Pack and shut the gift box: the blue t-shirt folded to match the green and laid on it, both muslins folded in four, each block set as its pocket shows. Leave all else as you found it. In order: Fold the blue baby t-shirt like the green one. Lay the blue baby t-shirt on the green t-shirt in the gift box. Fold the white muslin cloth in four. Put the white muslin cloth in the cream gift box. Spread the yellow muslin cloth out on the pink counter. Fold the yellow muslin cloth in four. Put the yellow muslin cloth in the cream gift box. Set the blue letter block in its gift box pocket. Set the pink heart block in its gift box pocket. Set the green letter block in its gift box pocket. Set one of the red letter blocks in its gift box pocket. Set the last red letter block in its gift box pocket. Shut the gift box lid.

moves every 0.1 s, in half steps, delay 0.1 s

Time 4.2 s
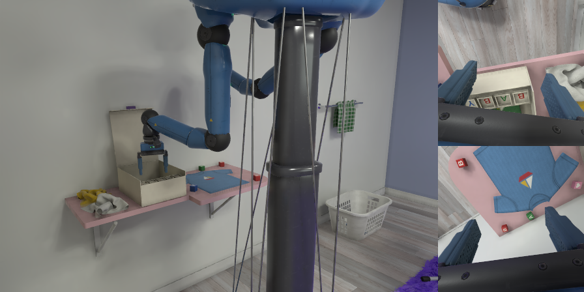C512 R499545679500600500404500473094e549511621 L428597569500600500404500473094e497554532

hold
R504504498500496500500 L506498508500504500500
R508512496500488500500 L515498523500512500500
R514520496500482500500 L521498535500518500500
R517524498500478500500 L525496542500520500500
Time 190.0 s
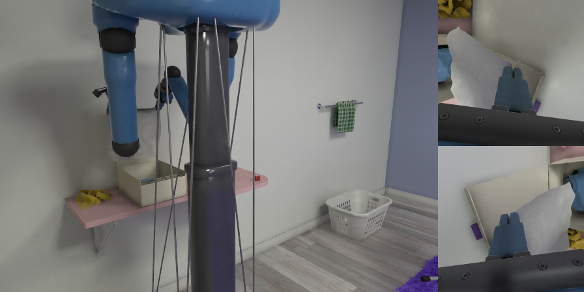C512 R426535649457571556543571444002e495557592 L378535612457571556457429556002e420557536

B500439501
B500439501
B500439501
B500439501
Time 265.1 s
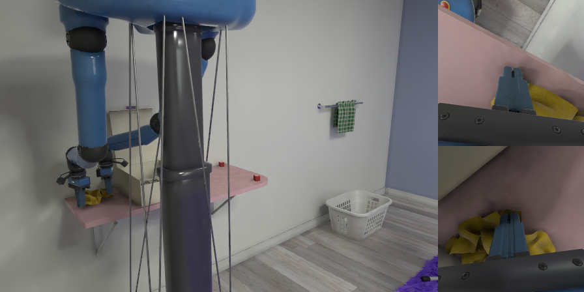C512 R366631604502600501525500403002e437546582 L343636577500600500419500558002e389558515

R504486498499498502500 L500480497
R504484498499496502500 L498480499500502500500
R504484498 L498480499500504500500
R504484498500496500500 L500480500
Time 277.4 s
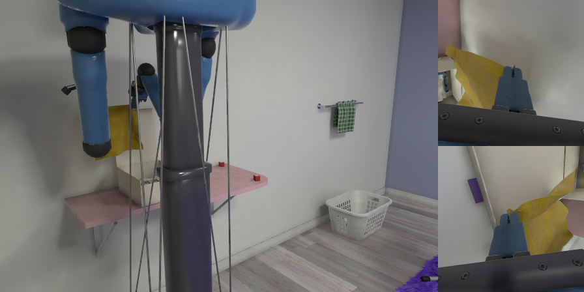C512 R393531636456569557542572445001e460556581 L346531600457570557458428556002e388556525

R498500499
R497500497 L500500500
R497498497
hold
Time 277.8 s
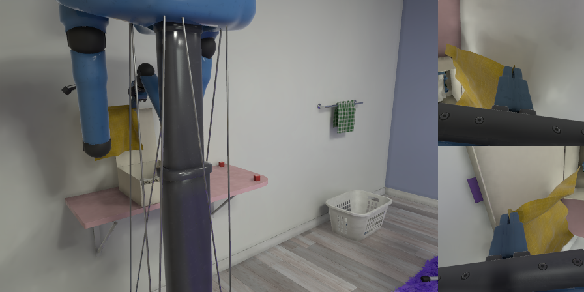C512 R393531636456569557542572445001e460555581 L347531600457570557458428556002e388556525

hold
hold
hold
B500496500
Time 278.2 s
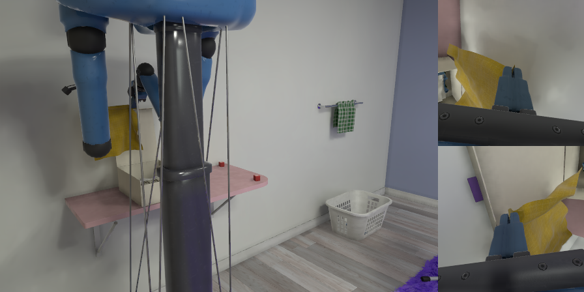C512 R393531636456569557542572445001e460555581 L347531600457570557458428556002e388556525

B499490500
L503498503 B499484500
R507500504 B499479500
B499472500
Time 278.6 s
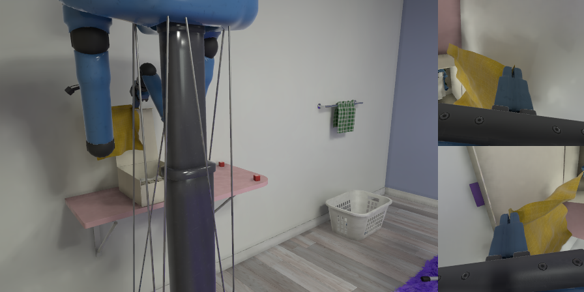C512 R397531639457569558542572445001e465555584 L351531603457570557458428556002e394556529

B498467500
B498463500
B498459500
B497454500
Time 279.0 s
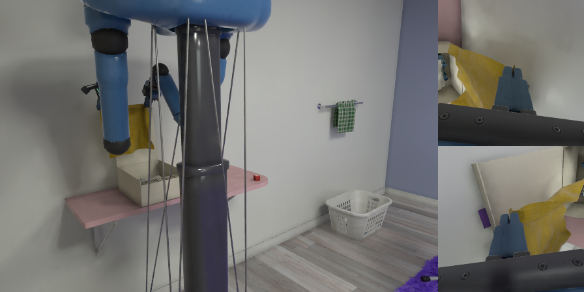C512 R411531648456569557542572445001e478555593 L365531613457570557458428556002e407556538

B497450500
B497447500
B497445499
B497443499
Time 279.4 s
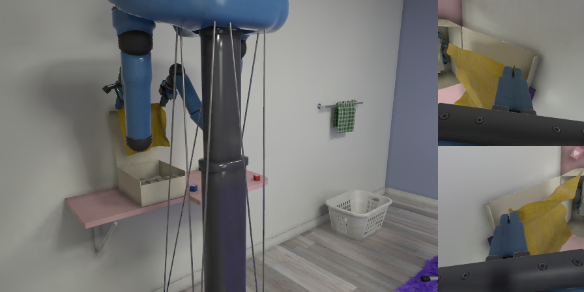C512 R431531661457569557542572445001e497555606 L384531626457570557458428556002e426556551

B497442500
B497441500
B497441500
B497441500
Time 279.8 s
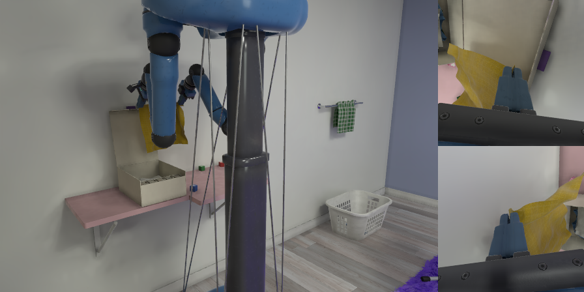C512 R452531676457569557542572445001e519555621 L406531641457570557458428556002e448556565

B496442500
B497444500
B496445501
B494448499
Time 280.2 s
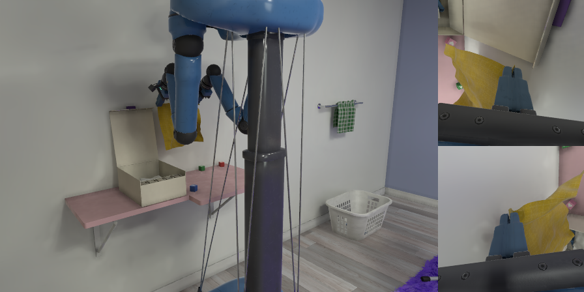C512 R472532692457570557542572445001e540556635 L425532656457570556458429556002e468556579

B495453499
B496457500
B497461500
B497465500
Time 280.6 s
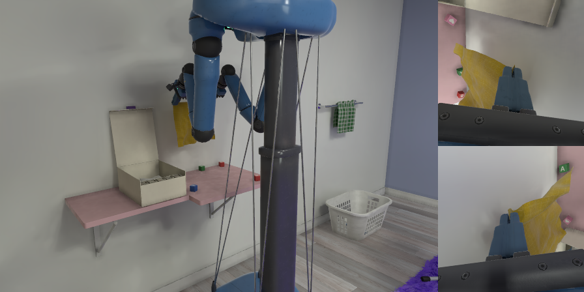C512 R490531701456569557542572445001e557556645 L444531666457570557458428556002e485556589

B498470500
L498502496 B499475500
B500480500
B500486500
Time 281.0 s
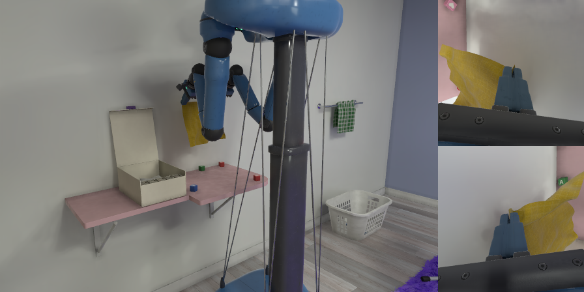C512 R499531708456570557542572445001e567556651 L453531673457570557458429556002e495557595

B500492500
hold
hold
hold
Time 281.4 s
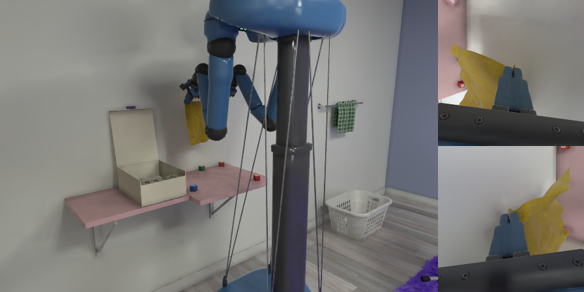C512 R500531709456569557542572445001e568556652 L454531673457570557458429556002e497557596

hold
hold
hold
hold
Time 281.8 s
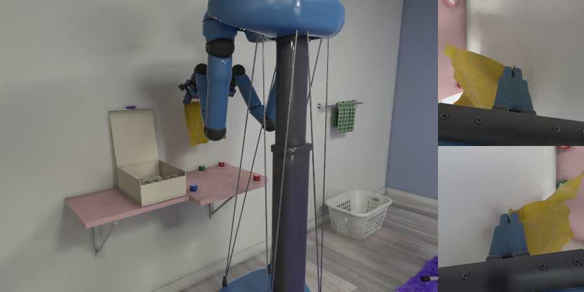C512 R500531709457569557542572445001e568556652 L454531673457570557458429556002e497557596

hold
hold
hold
hold
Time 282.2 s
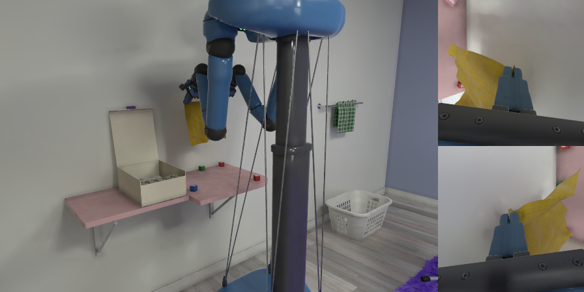C512 R500531709457569557542572445001e568556652 L454531673457570557458429556002e497557597

hold
hold
hold
hold
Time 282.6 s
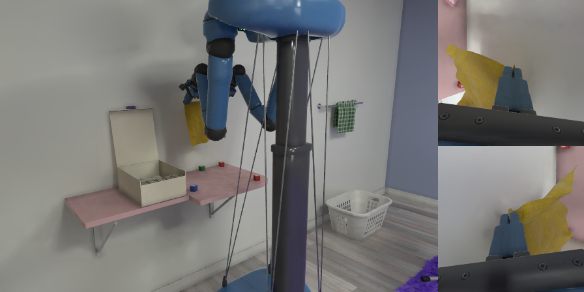C512 R500531709456569557542572445001e568556652 L454531673457570557458429556002e497557597

hold
hold
hold
hold
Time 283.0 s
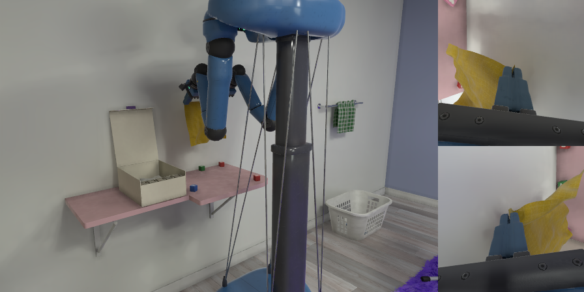C512 R500531709457569557542572445001e568556652 L454531673457570557458429556002e497557597

hold
hold
hold
hold
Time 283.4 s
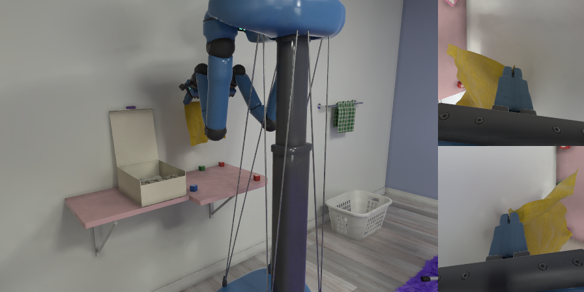C512 R500531709457569557542572445001e568556652 L454531673457570557458429556002e497557597

hold
hold
hold
hold
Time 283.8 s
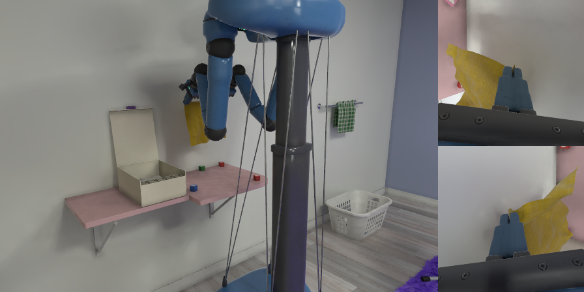C512 R500531709457569557542572445001e568556652 L454531673457570557458429556002e497557597

hold
hold
hold
hold
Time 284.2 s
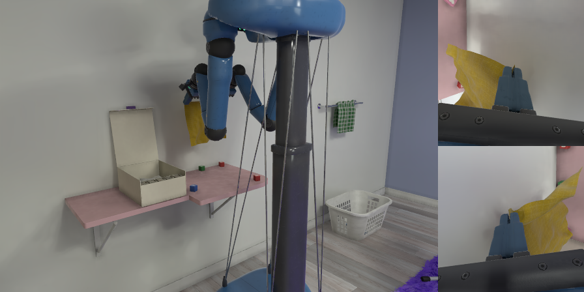C512 R500531709457569557542572445001e568556652 L454531673457570557458429556002e497557597

hold
hold
hold
hold
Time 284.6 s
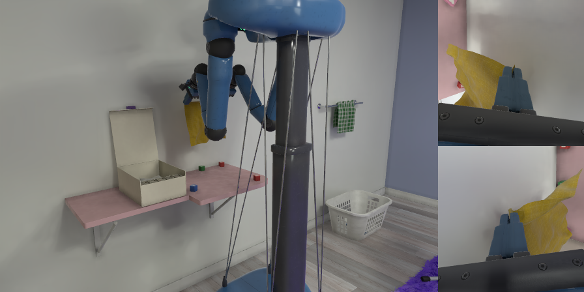C512 R500531709457569557542572445001e568556652 L454531673457570557458429556002e497557597

hold
hold
hold
hold
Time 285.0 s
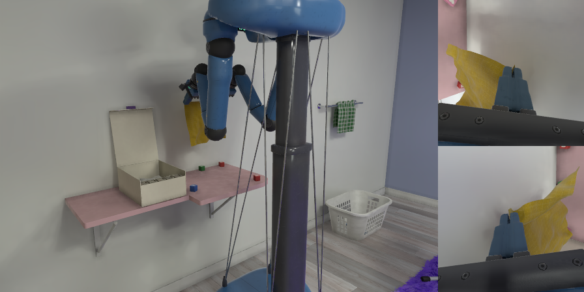C512 R500531709457569557542572445001e568556652 L454531673457570557458429556002e497557597

R501502498 L501502498
R499512502498500499500 L499512502498500499500
R494522508497500497500 L494522508497500497500
R491530514497500497500 L490530512497500497500
R489536517495500496500 L489536517497500497500
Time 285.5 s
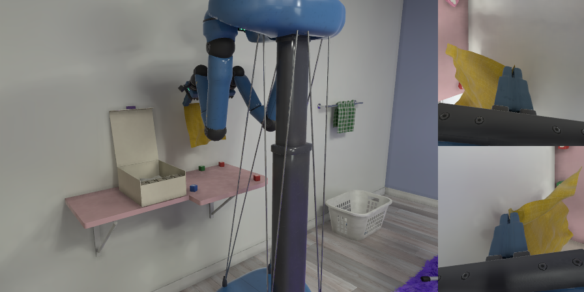C512 R499535711458571556543570443001e569556652 L452535675458572556457430557002e496557596

R488540518495500496500 L488542518495500496500
R488542518495500496500 L486542520495500496500
R486546520495500496500 L486544520495500496500
R486546520494500495500 L485546519494498498500
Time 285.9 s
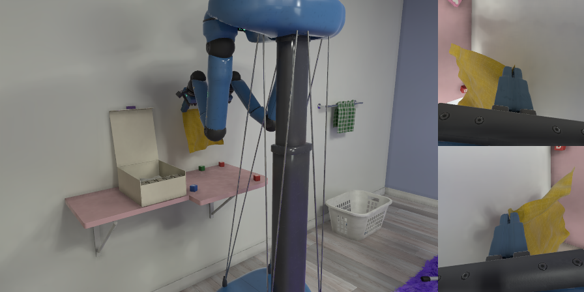C512 R495544715460575553545566440001e570556653 L449544680460575553455434560002e496557595

R488546518494500495500 L486546517493498496500
R488544518494500498500 L488546518494500495500
R490544515495500496500 L490544515495500496500
R493542512495500496500 L491542511497500497500
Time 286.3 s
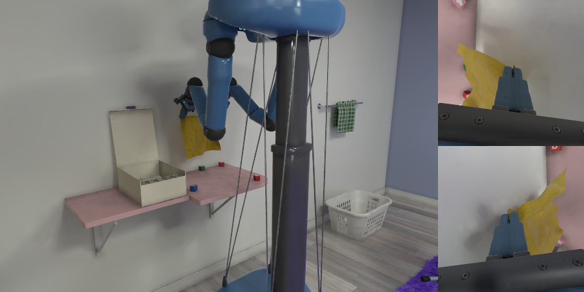C512 R492554720463579549548562437001e570556654 L446554685463579549452439563002e495557596

R495538506495500496500 L495538506497500497500
R497536503497500497500 L497534503495500496500
R500532500497500497500 L500532500
R504530495497500497500 L503530497498500499500
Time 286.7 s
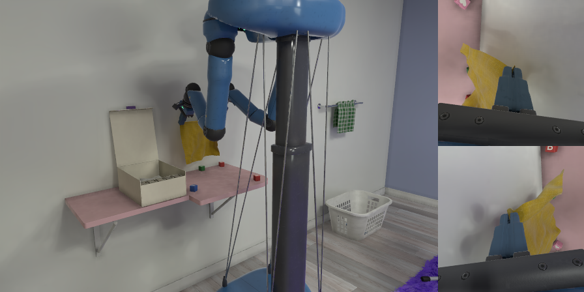C512 R491562721464581546549559435001e571556654 L445562686465581546451442564002e496557595

R505528494 L505528494498500499500
R506526492498500499500 L506526492497500497500
R506522492497500497500 L506524492
R506522492 L505520491498500499500
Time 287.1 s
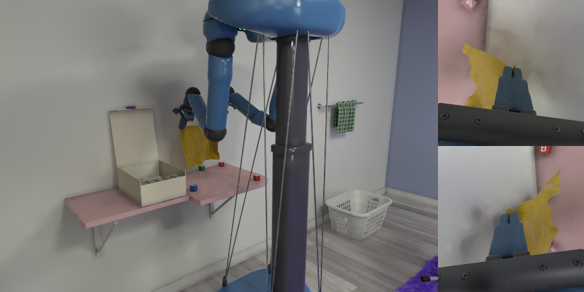C512 R492568721466582545550557434001e573557653 L445568685466582545450443565002e497557592

R509520489498500499500 L507518488
R511516483498500499500 L511518483497500500500
R515514479498500499500 L516516480497500500500
R520514475498500499500 L520512475498500499500
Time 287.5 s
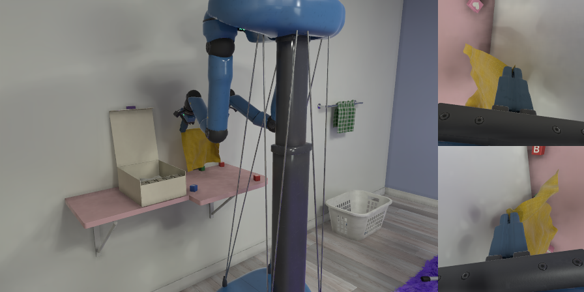C512 R494571718466583544550555434001e576558650 L448572682466583544450445566002e499558589

R523514472498500499500 L520512472498500499500
R523512472498500499500 L521514471
R521514471 L521514471498500499500
R521514471497500497500 L521514471497500497500
